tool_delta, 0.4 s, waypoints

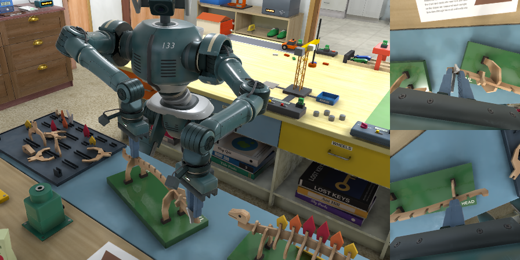R -171 620 960, 0 100 0, -61 0 79, 0. L 14 626 713, -1 100 0, -61 0 80, 15. Base. Camera 745, 1 49 87, 100 -3 0

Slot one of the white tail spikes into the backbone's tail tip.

R503507490499500500501 L500499496500500500500 B500500500
